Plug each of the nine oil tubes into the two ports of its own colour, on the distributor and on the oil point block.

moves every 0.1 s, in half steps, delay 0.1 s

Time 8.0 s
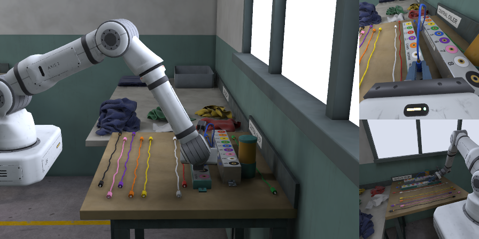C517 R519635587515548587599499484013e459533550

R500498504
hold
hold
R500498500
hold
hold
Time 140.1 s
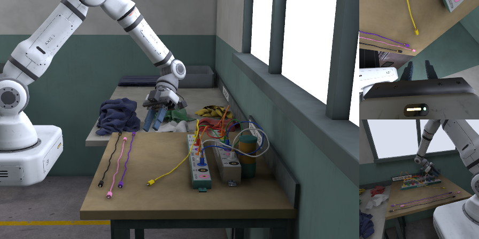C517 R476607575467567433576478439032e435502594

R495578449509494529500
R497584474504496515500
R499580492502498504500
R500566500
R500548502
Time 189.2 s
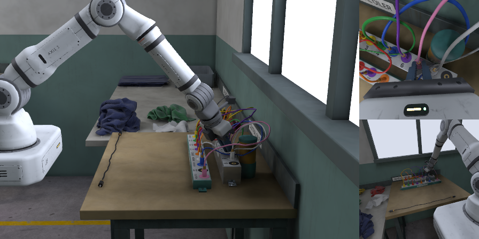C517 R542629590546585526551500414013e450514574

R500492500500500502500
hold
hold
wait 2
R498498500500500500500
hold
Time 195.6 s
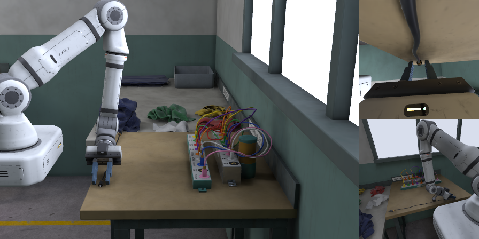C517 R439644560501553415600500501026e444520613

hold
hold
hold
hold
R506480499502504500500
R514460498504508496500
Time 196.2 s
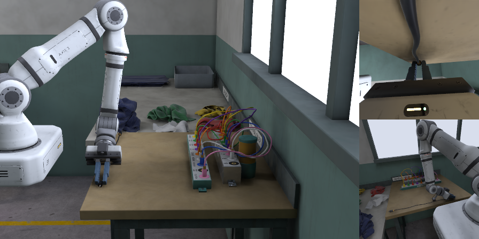C517 R439643560501553415600500501013e444520613

R532442497511520491500
R553430498518532486500
R573424494526542483500
R583424493532544483500
R593428494536542486500
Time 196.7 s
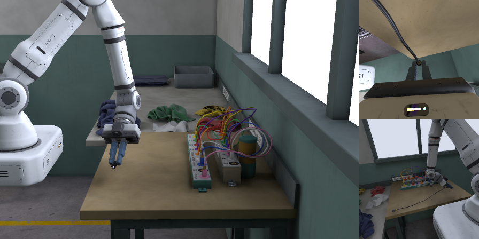C517 R453626560485568428596491472013e433501595

R599434495541536488500
R605438493545530489500
R608442491550524487500
R611446494552516483500
R617448496554508482500
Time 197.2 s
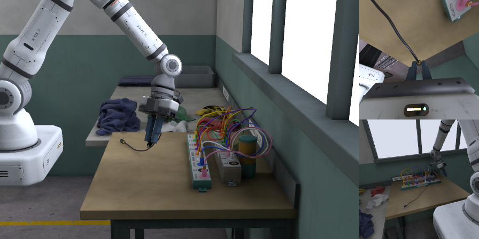C517 R481608558479593469582500443013e425492576

R621454501555500478500
R626462507555494474500
R629476518554486470500
R630490528552480467500
R623512537548478469500
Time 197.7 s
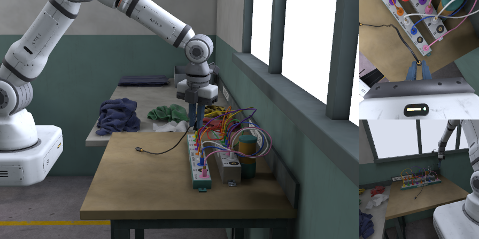C517 R516598561501598519586509450013e432497564

R610532542541480470500
R589554536533484475500
R565570527522488480500
R539582514511494489500
R517586506504498496500
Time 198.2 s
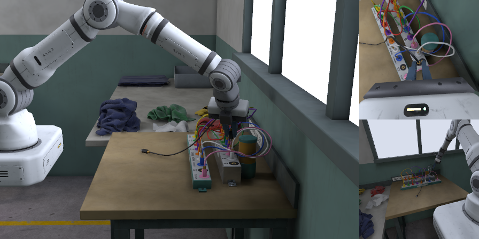C517 R541609568517586549594501466013e449515557

R508574503
R504556502
R500530502
R498510502
hold
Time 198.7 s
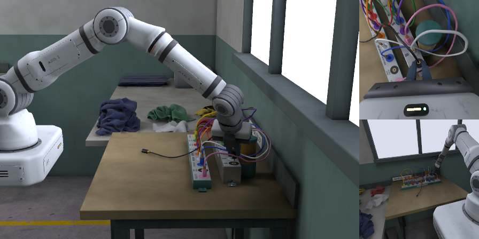C517 R543623569518585550594500466013e456525556

hold
hold
R498504502
R498508504500500498500
R500508504
R500504502
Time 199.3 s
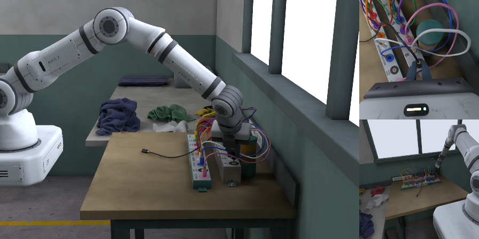C517 R543624569518585550594500466013e456525556

R500506502
R500510502
R500514500
R498522500498500502500
R498532500496500504500
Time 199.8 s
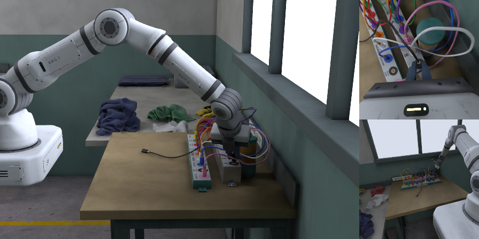C517 R543626569519585550594499466013e456526556

R498538500
R498548498494500503500
R498554498491500505500
R498548500
R498544500493500505500
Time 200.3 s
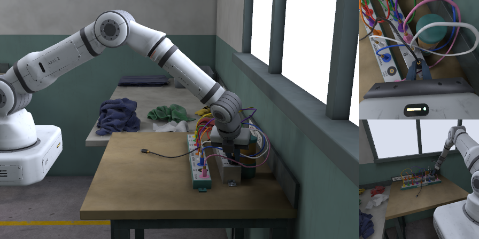C517 R543628569519585549594498466013e457527556

R498524500498500504500
R498502502500500504500
R498498502500500502500
hold
hold
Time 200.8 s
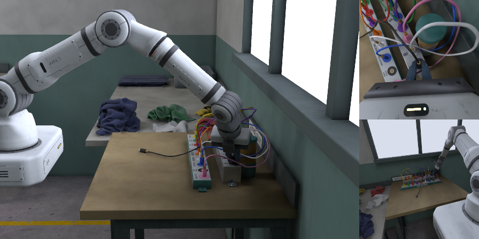C517 R543628569519585549594499466013e457526556

R498498502500498502510
R498498502500498502509
R498498502502500500500
hold
R498496496
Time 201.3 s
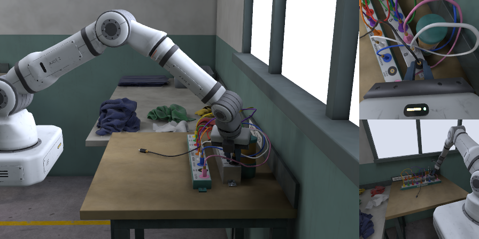C517 R543628569518585549594500466019e457526556

R495480487
R492456479500502502500
R492428483502510504500
R495406489503520506500
R496390498505528507500
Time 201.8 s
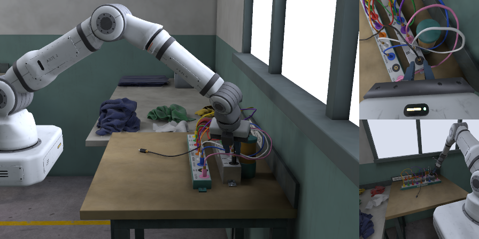C517 R542621567518585549594501465022e453521555

R495382506509532509500
R484382520510536515500
R468394535514540524500
R444420556515542532500
R422448572516540540500
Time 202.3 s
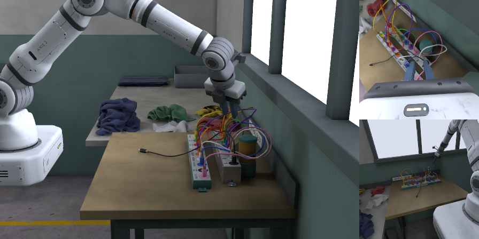C517 R537588570523584550575516437022e440505559

R407476583513534546500
R398498586511530549510
R396514587509526551500
R396522587505524551500
R398528586501522550500
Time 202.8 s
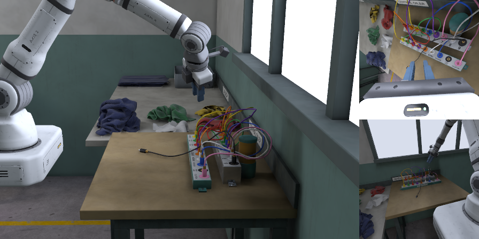C517 R512583592504584554538548421022e427493568

R398534584499520550500
R402540584494520554500
R407546583488520555500
R415556579482520556500
R422564574478522558500
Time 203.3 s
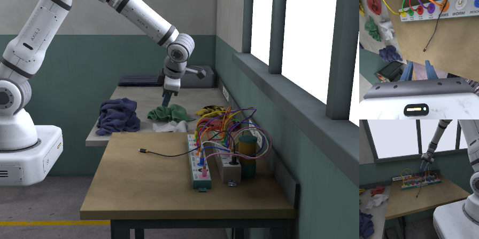C517 R488591612478582553499554416032e425492578

R436574568474524556500
R449582559470524553500
R460588550471520547500
R467590541472516539500
R479588528479512526500
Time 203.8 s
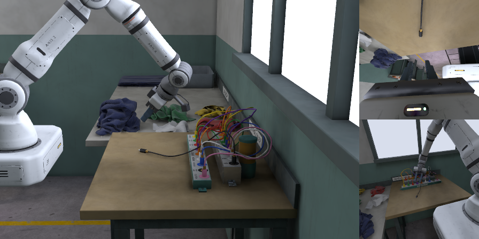C517 R469613632444573540457517411032e439504591

R488582517489508513500
R493570507495504506500
R498552502
R500528500500500498500
hold
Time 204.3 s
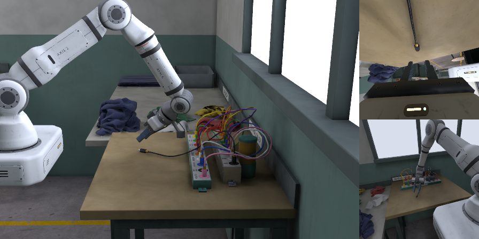C517 R466633636437569536451501413032e450519598

hold
hold
R506516499
R510534499498500500500
R508538499
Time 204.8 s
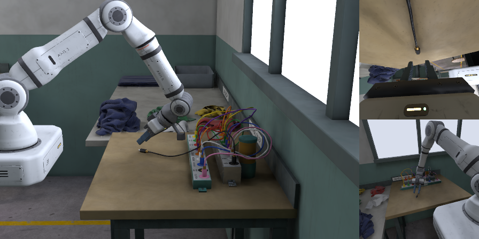C517 R466636636438569536451501413032e451520598

R504532500
R500524500
R500516500
R500508500
hold
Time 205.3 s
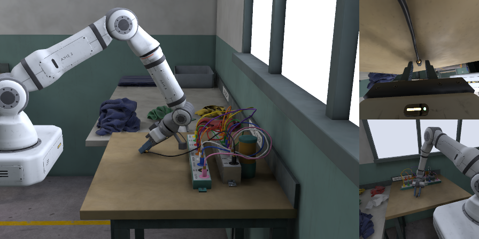C517 R467644636437569536451500413032e454526600

hold
R500500500500500500468
hold
hold
hold
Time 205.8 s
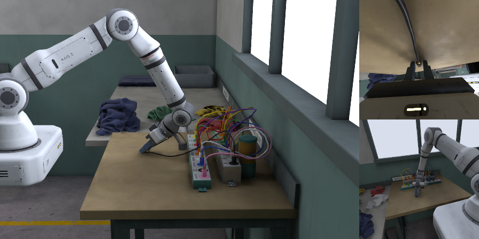C517 R467644636437569536451500413016e454527600

hold
hold
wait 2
R494476497506498497500
R491452493513496491500
R480432482526494481500
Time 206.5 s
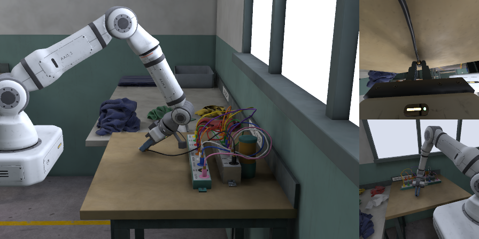C517 R467641636438569537452504413013e454525599

R475424471539490470500
R481422454545492459500
R490426439542496448500
R509434420534500441500
R528444404527502437500
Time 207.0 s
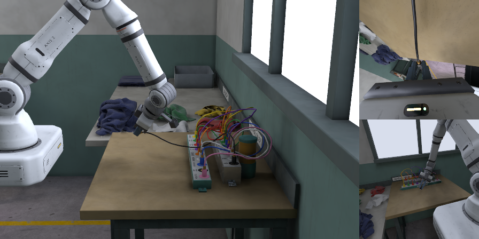C517 R463621624463571560467550420013e438503584

R545456396517504433500
R557466396507504432500
R567476403497498431500
R578488412489492430500
R587498423483486434500
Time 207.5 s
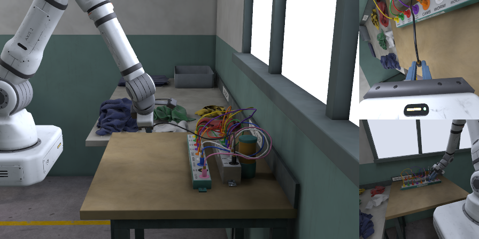C517 R477611596511573567506567426013e422490566

R592504431477482437500
R595512440470478438500
R599520444466476442500
R598526450463474448500
R593534456463476454500
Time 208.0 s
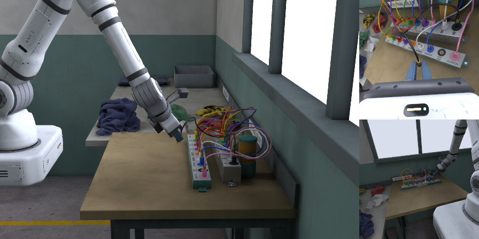C517 R503614578541574554551530419013e426494560

R576550470470482465500
R556564484478488478500
R534564498487494489500
R517554508
R505530509
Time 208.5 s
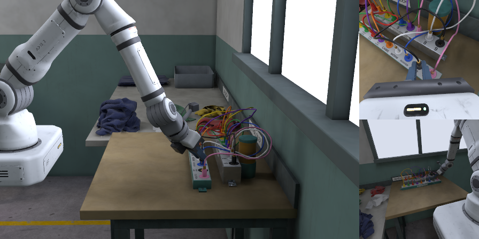C517 R518628572552573544564500423013e440505557

R502510502
hold
hold
R502502504
R504506504502498500500
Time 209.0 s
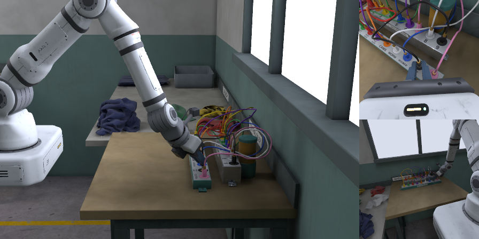C517 R518631573552573544564500423013e443508557

R504506504
R502504502
R500506502
R498510500
R500514500
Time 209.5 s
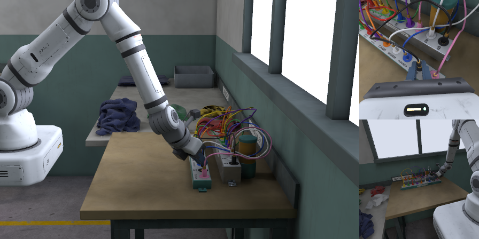C517 R519633574552573545565501424013e444509557

R500518500
R500522500498500502500
R500530500495500506500
R498536500
R498542500495500508500
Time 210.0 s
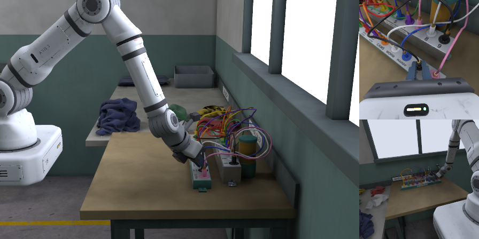C517 R519635574552573545565500424013e446511557

R498536500
R498532500
R500516500495502506500
R500500500498502502500
R500496500500500502500
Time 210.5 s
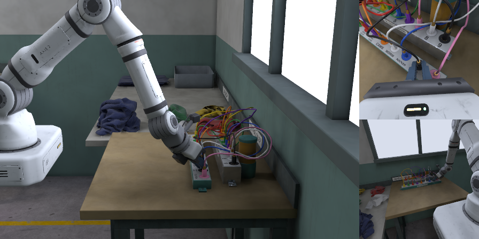C517 R519635574553572545565500424013e446512556

R500494500
hold
hold
R500500500
hold
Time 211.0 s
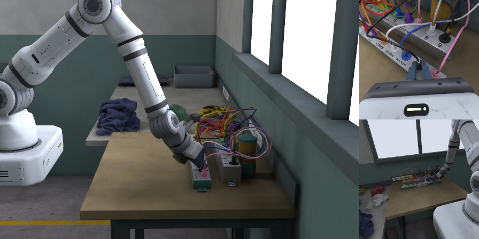C517 R519635574552573545565500424013e446511557

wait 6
R500500500500500500510
R500500500500500500509
hold
hold
R496494498
